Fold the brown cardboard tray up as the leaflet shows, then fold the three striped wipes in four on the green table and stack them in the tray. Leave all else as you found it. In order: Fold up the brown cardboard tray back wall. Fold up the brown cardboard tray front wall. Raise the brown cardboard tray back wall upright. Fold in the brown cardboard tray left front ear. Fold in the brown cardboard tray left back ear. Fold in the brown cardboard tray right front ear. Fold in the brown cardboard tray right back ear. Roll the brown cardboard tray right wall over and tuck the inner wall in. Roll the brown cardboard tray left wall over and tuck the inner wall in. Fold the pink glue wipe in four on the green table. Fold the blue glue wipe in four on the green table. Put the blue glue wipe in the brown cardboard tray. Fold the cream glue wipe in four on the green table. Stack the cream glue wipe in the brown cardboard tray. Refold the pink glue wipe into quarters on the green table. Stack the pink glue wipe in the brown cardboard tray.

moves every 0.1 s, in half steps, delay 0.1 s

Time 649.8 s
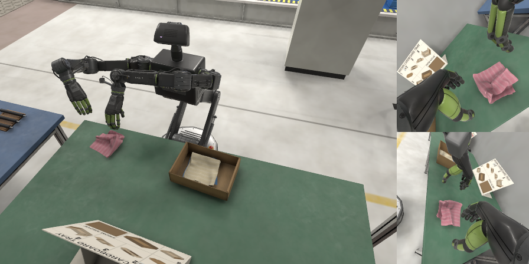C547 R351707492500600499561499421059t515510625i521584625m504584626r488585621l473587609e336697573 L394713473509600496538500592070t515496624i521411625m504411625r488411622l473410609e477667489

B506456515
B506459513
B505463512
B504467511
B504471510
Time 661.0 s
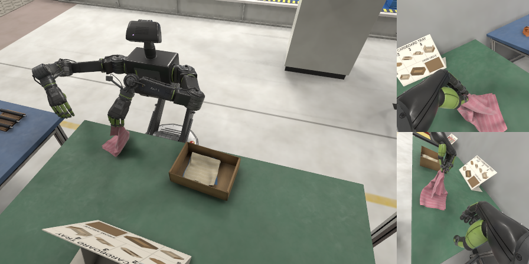C547 R335710487520598495547486413040t516520624i521575626m505574625r488575622l473577609e298700573 L397705462469595504532506595000t513460625i520448626m504449626r488453622l472451609e492689483

R539506492498522483500 L508474502498500510500
R537506492498520483500m500502500 L510474502498500508500
R537506492500520482500t500497500 L510474502496500507500
R537508492500520482500 L508474502496500507500
R539506492498520483500 L508474500496502507500
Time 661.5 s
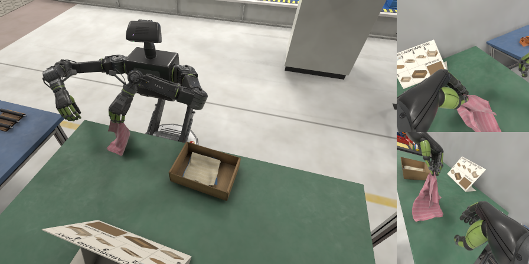C547 R345712484535593489526479406040t515520624i521574626m504575625r488575622l473577609e298703576 L398698462461592502532511594000t513460625i520448626m504449626r488453622l472451609e495688483

R539506492498520483500 L508472502496502507500
R539508492498520483500e499498506 L508472502496500509500e513494505
R537508492498520483500 L508474502496500509500e513494505
R537506492498522483500 L510474502498500508500e511496504
R537506492498522481500 L508474502498502508500e509496504
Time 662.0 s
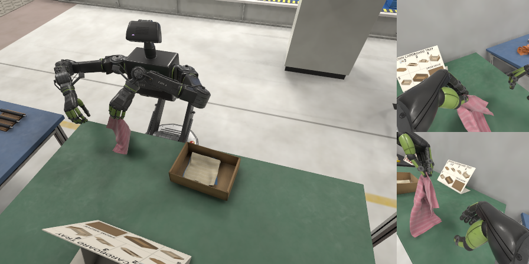C547 R355714481546586479504475403040t515519624i521574626m504575625r488575622l473577609e297704578 L400691462455589499531517593000t513460625i520448626m504449626r488453622l472451609e498687484

R537506492499520484500 L508474500496502507500
R530504492499516485500 L508478502496500507500
R524504495498512489500 L506484501
L504492501500500502500
R504498501
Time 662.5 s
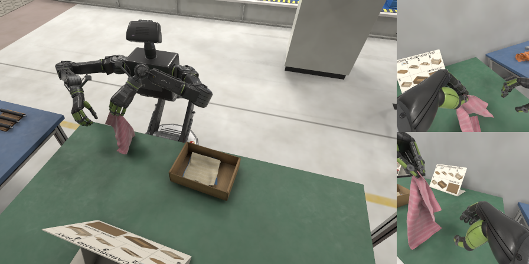C547 R363716478553579471486474404040t515519624i521574626m504575625r488575622l473577609e298705576 L401686462450586498531520593000t513460625i520448626m504449626r488453622l472451609e501687485

R502498502
hold
L502498502
hold
hold
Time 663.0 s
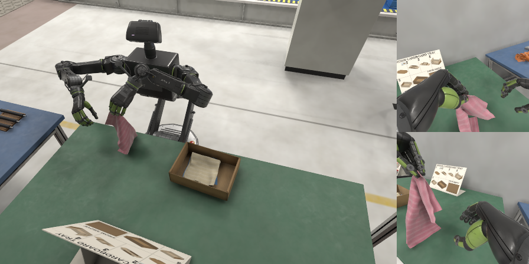C547 R363716478553579471486474404040t515519624i521574626m504575625r488575622l473577609e298705576 L401686462450586498531520593000t513460625i520448626m504449626r488453622l472451609e501687485

hold
hold
hold
hold
hold
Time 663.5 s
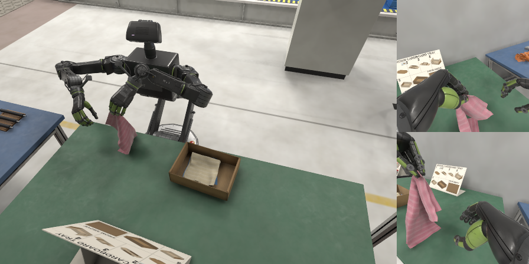C547 R363716478553579471486474404040t515519624i521574626m504575625r488575622l473577609e298705576 L401686462450586498531520593000t513460625i520448626m504449626r488453622l472451609e501687485

hold
hold
hold
hold
hold
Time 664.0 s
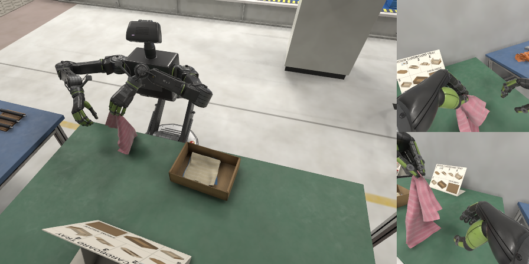C547 R363716478553579471486474404040t515519624i521574626m504575625r488575622l473577609e298705576 L401686462450586498531520593000t513460625i520448626m504449626r488453622l472451609e501687485

hold
hold
hold
hold
hold
hold
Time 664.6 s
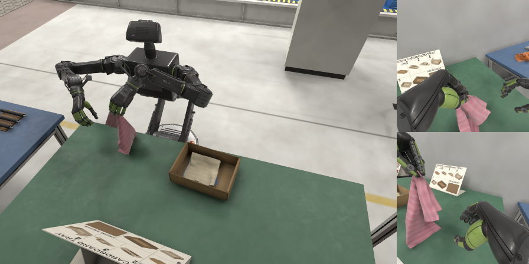C547 R363716478553579471486474404040t515519624i521574626m504575625r488575622l473577609e298705576 L401686462450586498531520593000t513460625i520448626m504449626r488453622l472451609e501687485

hold
hold
R502498500500500498500t500501500i500498500m500499500r500499500
R504498499501498494500t500505500i500495500m500496500r500495500l500496500
R505500495504498489500i500495500
R508504491506496481500t500505500i500495500m500496500r500495500l500496500
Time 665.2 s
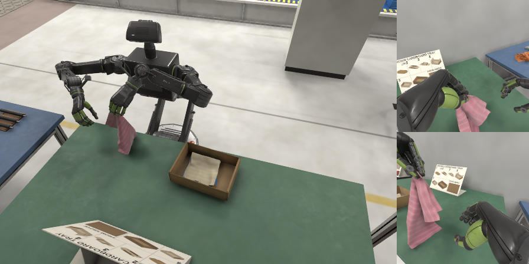C547 R364716478556578472486476404035t515522624i521571626m504572625r488572622l473575609e298705576 L401686462450586498531520593000t513460625i520448626m504449626r488453622l472451609e501687485

R510506490507494475500t500501500i500499500m500499500r500497500l500496500
R510506490508492471500t501509499i500494499m500498500
R511504488508492471500t500502500i500499500m500497500
R511506488508494471500t501510498i500494499
R510506490508494473500t500497500i500502500
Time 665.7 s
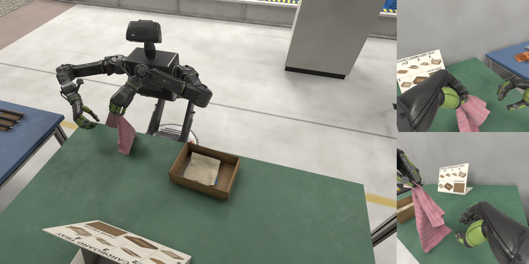C547 R367717475575564481487486402023t515529624i521565625m504568625r488568622l473570609e298709573 L401686462450586498531520593000t513460625i520448626m504449626r488453622l472451609e501687485

R510506490508494473500
R513506488510494473500t499495501
R513508488510492472500
R514506491508494473500
R520504494506496483500
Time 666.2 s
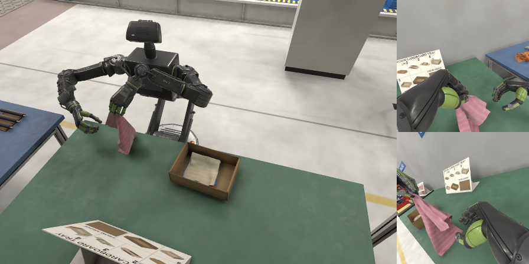C547 R370719472590543491491498400026t515526624i521567625m504567625r488568622l473570609e300716569 L401686462450586498531520593000t513460625i520448626m504449626r488453622l472451609e501687485

R528502496502498490500e505502487
R533500499
R536498502
R537498500
R537498500
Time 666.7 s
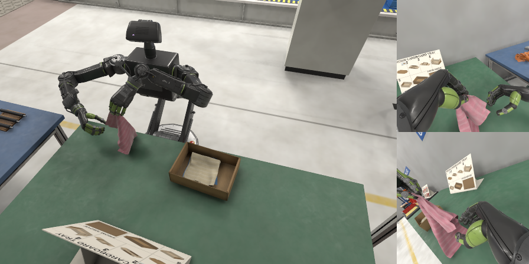C547 R378720471593537493492500400026t515526624i521567625m504567625r488568622l473570609e301717566 L401686462450586498531520593000t513460625i520448626m504449626r488453622l472451609e501686485

R537498500
R535496501
R528498502
R520498500
hold
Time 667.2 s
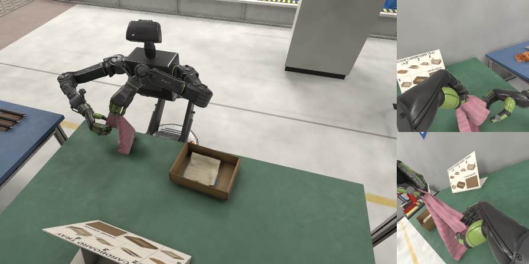C547 R386720471593537493492500400026t515526624i521567625m504567625r488568622l473570609e302715562 L401686462450586498531520593000t513460625i520448626m504449626r488453622l472451609e501686485

R506498501
hold
hold
Rt500505500i500496500m500496500r500495500l500495500
hold
Ri500496500m500496500r500495500l500495500
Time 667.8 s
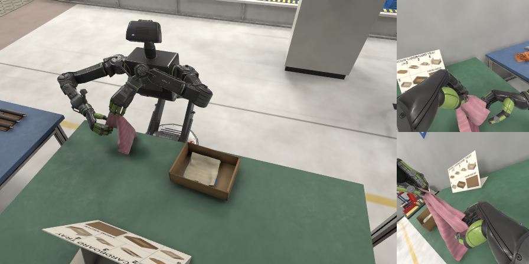C547 R387720471593537493493500400025t515527624i521567625m504566625r488567622l473569609e303715561 L401686462450586498531520593000t513460625i520448626m504449626r488453622l472451609e501686485

Rt500504500i500496500m500496500r500495500l500494500
Rt500503500i500496500m500496500r500495500
Rt500503500i500496500m500496500r500495500l500494500
Rt500504500i500496500m500496500r500495500l500494500
Rt500504500i500496500m500496500r500495500l500494500
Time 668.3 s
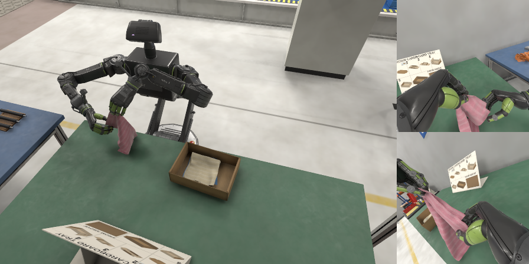C547 R387720471593537493493500400011t515533624i521560625m504560625r488559622l473561610e303715561 L401686462450586498531520593000t513460625i520448626m504449626r488453622l472451609e501686485

Rt500504500i500496500m500496500r500495500l500494500
Rt500504500i500495500m500495500r500495500
Rt500504500i500495500m500495500r500495500l500494500
Rt500504500i500495500m500495500r500495500
Rt500504500i500495499m500495500r500495500
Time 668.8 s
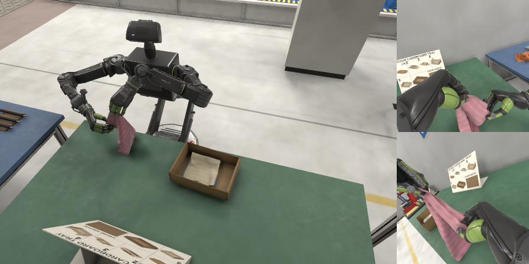C547 R387720471593537493492500400000t515539624i521553626m504553625r488551622l473552610e303715561 L401686462450586498531520593000t513460625i520448626m504449626r488453622l472451609e501686485

Rt500506500i500494499m500495500
Rt500507500
Rt500506498i500497499m500498499
Rt501513495i499492497m500496497
Rt501522492i498487495m500493497
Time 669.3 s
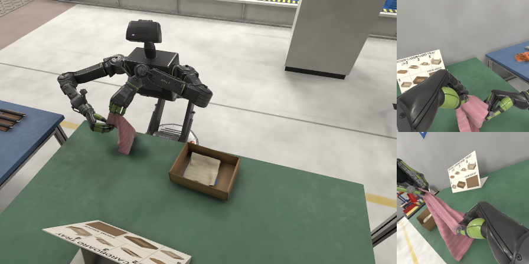C547 R387720471593537493492500400000t515540626i522552626m504549626r488547622l473549610e303715561 L401686462450586498531520593000t513460625i520448626m504449626r488453622l472451609e501686485

Rt502524492i498486495m500493497
hold
hold
hold
hold
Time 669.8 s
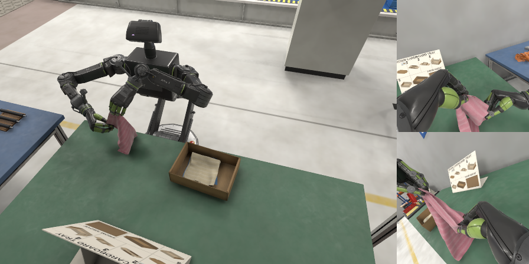C547 R387720471593537493492500400000t514542626i520552626m503548626r488547622l473549610e303715561 L401686462450586498531520593000t513460625i520448626m504449626r488453622l472451609e501686485

hold
hold
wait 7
R493488503499502506500
R487478505498504510500 L502496500500500502500
R478466508495504513500
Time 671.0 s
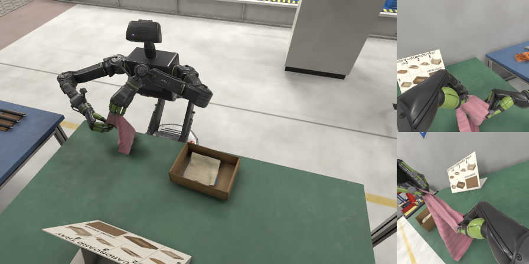C547 R386718471592539492491499400000t514542626i520552626m503548626r488547622l473549610e303714561 L401686462450586498531520593000t513460625i520448626m504449626r488453622l472451609e501686485

R472460506494506517500 L500496500500500502500
R470454508494506519500 L500496500499502504500
R472454508493506521500
R474452507493508521500 L502496500500500502500
R478452506494508519500e498462510 L502494502498500502500
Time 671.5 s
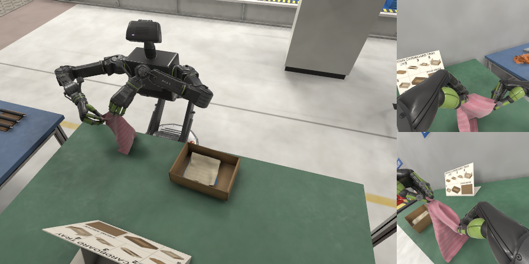C547 R378708472583553484487492401000t514542626i520552626m503548626r488547622l473549610e301706565 L401686462447585498531521593000t513460625i520448626m504449626r488453622l472451609e501687485

R483448502496508520500 L500494500497500503500
R487446501495510522500
R491446502495510522500 L502496500500500502500
R493446503495510522500 L502496500500500502500
R494444501495510522500 L502496500499500504500
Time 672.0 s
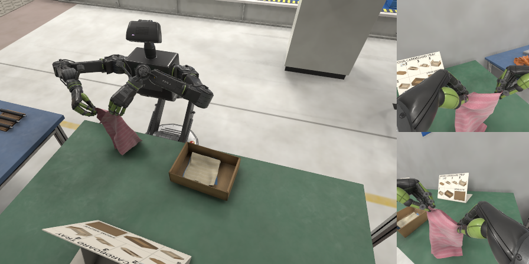C547 R373695472570567475480485403000t514541626i520552626m503548626r488547622l473549610e301696565 L400685461446584497531523592000t513460625i520448626m504449626r488453622l472451609e502688485

R494444501495510522500
R494444501493510521500 L502496500500502502500
R494448501494510519500 L502496500500502502500
R496456501497508516500 L502498500500500502500
R496468501497506512500e511472498 L502498500500500502500
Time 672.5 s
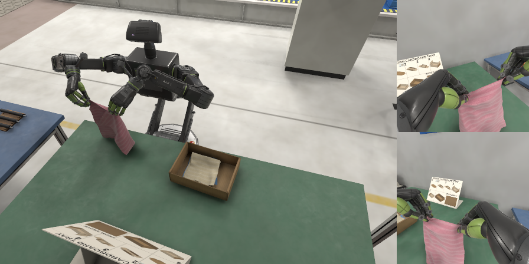C547 R370681471553578466475476406000t514542626i520552626m503548625r488547622l473549610e305686562 L400684461444583497531524592000t513460625i520448626m504449626r488453622l472451609e502688485

R497482503
R499492504500502502500 L502498500
hold
hold
hold
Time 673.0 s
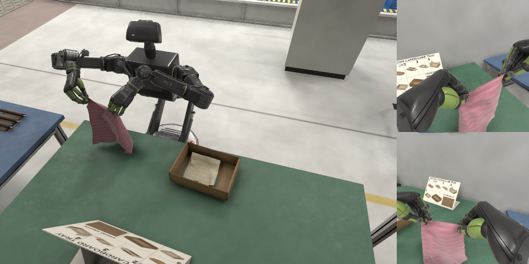C547 R370679471549580465474474407000t514542626i520552626m503548625r488547622l473549610e306682562 L400684461443582497531525592000t513460625i520448626m504449626r488453622l472451609e502689485

hold
hold
hold
hold
hold
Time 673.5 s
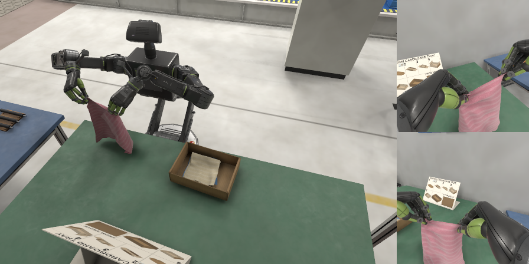C547 R370679471549580464474474407000t514542626i520552626m503548625r488547622l473549610e306682562 L400684461443582497531525592000t513460625i520448626m504449626r488453622l472451609e502689485

hold
hold
hold
hold
hold
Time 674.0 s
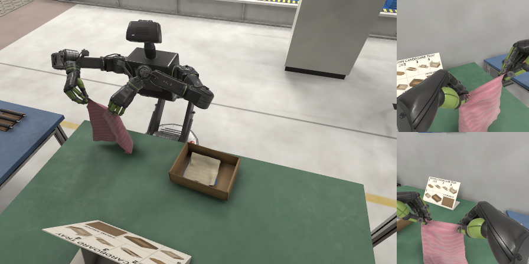C547 R370679471549580464474474407000t514542626i520552626m503548625r488547622l473549610e306682562 L400684461443582497531525592000t513460625i520448626m504449626r488453622l472451609e502689485

hold
hold
hold
hold
hold
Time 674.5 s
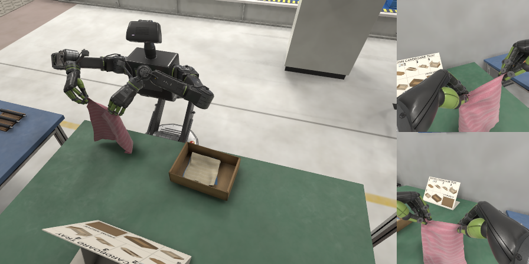C547 R370679471549580464474474407000t514542626i520552626m503548625r488547622l473549610e306682562 L400684461443582497531525592000t513460625i520448626m504449626r488453622l472451609e502689485

hold
hold
hold
hold
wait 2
Lt502490496i500505498m500499498r499494501l498494501
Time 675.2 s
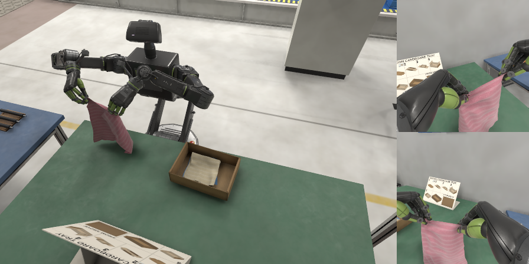C547 R370679471549580464474474407000t514542626i520552626m503548625r488547622l473549610e306682562 L400684461443582497531525592000t513460625i520448626m504449626r488453622l472451609e502689485

Lt502509500i501487501m500484500r499482502l497480502
Lt501525500i501475501m500471501r498468500l499471501
Lt501530500i500472499m500477500r500475500l502472499
Lt500522499m500485499r502486498
Lt500510499m500493498r502492499l502491498
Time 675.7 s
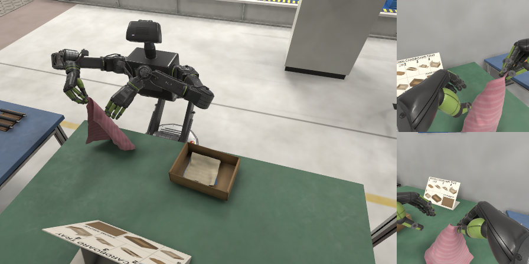C547 R370678471549579464474474407000t514541626i520552626m503548625r488547622l473549610e306682562 L400684461443582497531524592045t515483625i521423626m504423626r486423623l471421611e502689485

Lm500495500
hold
hold
hold
hold
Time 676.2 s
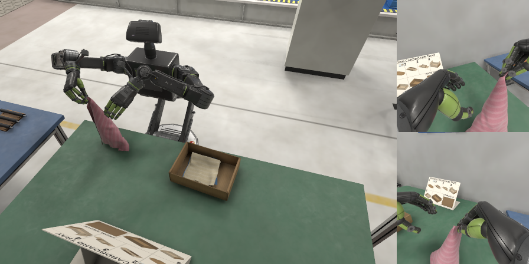C547 R370679471549579465474475407000t514541626i520552626m503548625r488547622l473549610e306682562 L400684461443582497531524592056t515489624i521418625m504418626r488418622l472415609e502689485

hold
hold
hold
hold
hold
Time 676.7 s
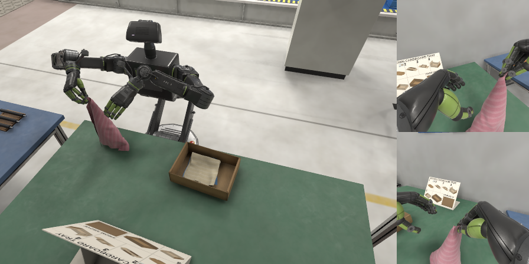C547 R370679471549579465474475407000t514541626i520552626m503548625r488547622l473549610e306682562 L400684461443582497531524592057t515489624i521418625m504418626r488418622l472415609e502689485

hold
hold
hold
hold
R502492500498502502500 L513500499502500502500
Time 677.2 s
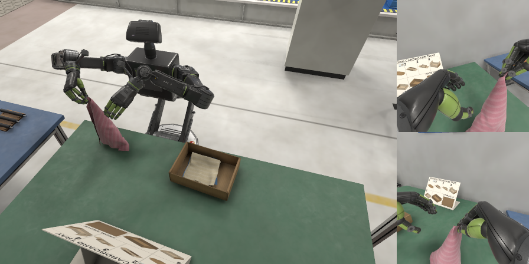C547 R370679471549579465474475407000t514541626i520552626m503548625r488547622l473549610e306682562 L400684461443582497531524592057t515489624i521418625m504418626r488418622l472415609e502689485

R504484499497502505500 L524502495501500504500
R509476498496504509500 L539504490501500506500
R511470496496506511500 L548508488503502507500
R511468496496508511500 L545516489506502510500
R511470496496508511500 L536526493508502510500
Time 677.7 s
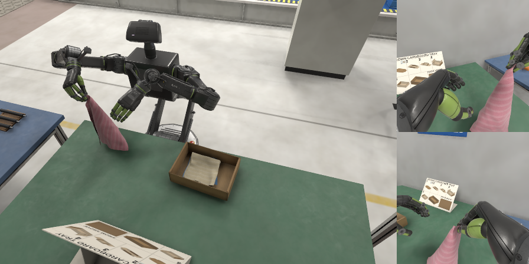C547 R371674470542581460473470409000t514541626i520552626m503547625r488547622l473549610e308679560 L408686458439579499530524592057t515489624i521418625m504418626r488418622l472415609e510693487

R509470496496508509500 L527536498508504510500
R509470496496506509500 L520544500510504510500
R511472496496504511500 L516548503510504512500
R513470497494504511500 L513548505510502512500e537530520
R515470497494504511500 L507550508510502510500e529528517
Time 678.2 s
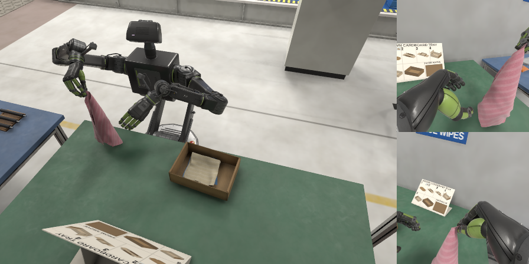C547 R373666468532583455471464412000t514541626i520552626m503547625r488547622l473549610e313672557 L414697458431572508531519593057t515489624i521418625m504418626r488418622l472415609e520703491

R515472497496504511500 L498550508508502510500
R513474497496504511500 L490550506506502510500
R515472497496504511500 L487550505507502508500
R515470497494504511500 L484550507507502508500
R513472497494504509500 L484546509506502510500
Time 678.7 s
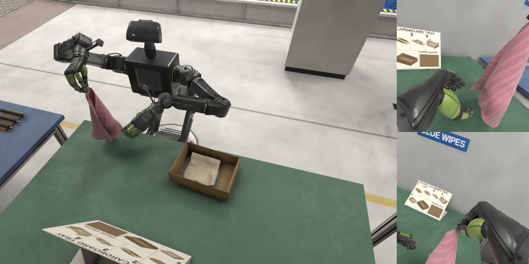C547 R377659466521584450472457414000t514541626i520551626m503547625r488546622l473549610e319666554 L413711459426565514531515594057t515489624i521418625m504418626r488418622l472415609e525711494

R511478498496504507500 L486538507505502507500
R506484499497502505500 L491526504503500505500
R504490501499502504500 L495512503
L497502503
hold
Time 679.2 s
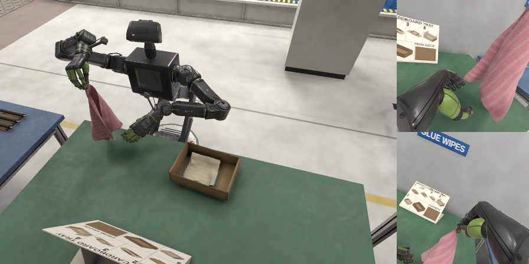C547 R379655465515584448472453416000t514541626i520551626m503547625r488546622l473549610e324662552 L410719460423561517531514594057t515489624i521418625m504418626r488418622l472415609e525717495

hold
L500498502
hold
R497500503 L498498502
hold
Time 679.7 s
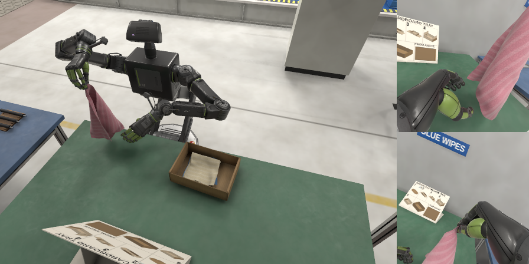C547 R379655465515584448472453416000t514541626i520551626m503547625r488547622l473549610e324662552 L410719460423561516531514594057t515489624i521418625m504418626r488418622l472415609e525717495

hold
hold
hold
hold
hold
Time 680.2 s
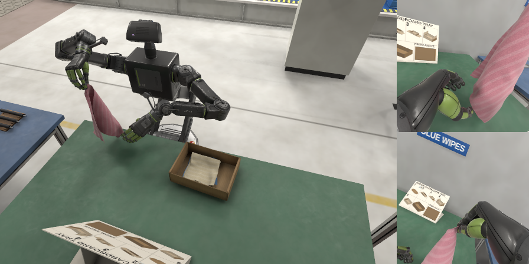C547 R378655465515584448472453416000t514541626i520551626m503547625r488546622l473549610e324662552 L410719460423561516531514594057t515489624i521418625m504418626r488418622l472415609e525717494

hold
hold
hold
hold
hold
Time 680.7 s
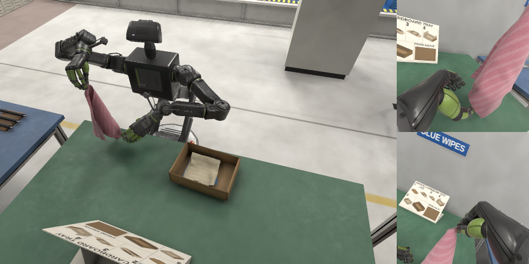C547 R378655465515584448472453416000t514541626i520551626m503547625r488546622l473549610e324662552 L410719460423561516531514594057t515489624i521418625m504418626r488418622l472415609e525717494

hold
hold
hold
hold
hold
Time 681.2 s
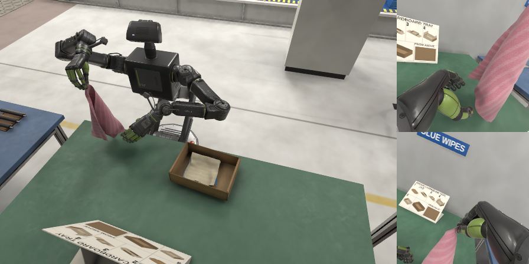C547 R378655465515584448472453416000t514541626i520551626m503547625r488546622l473549610e324662552 L410719460423561516531514594057t515489624i521418625m504418626r488418622l472415609e525717494

hold
hold
hold
hold
hold
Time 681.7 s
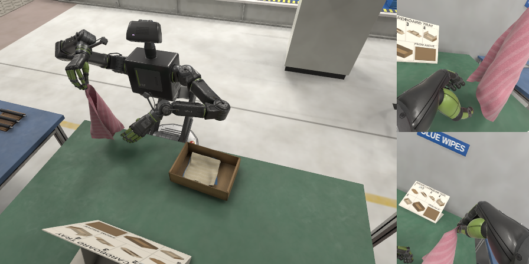C547 R378655465515584448472453416000t514541626i520551626m503547625r488547622l473549610e324662552 L410719460423561516531514594057t515489624i521418625m504418626r488418622l472415609e525717494

hold
hold
hold
hold
hold
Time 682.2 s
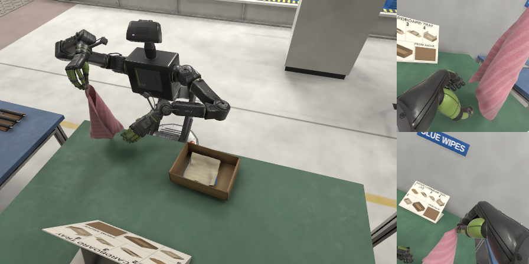C547 R378655465515584448472453416000t514541626i520551626m503547625r488547622l473549610e324662552 L410719460423561516531514594057t515489624i521418625m504418626r488418622l472415609e525717494

hold
hold
hold
hold
hold
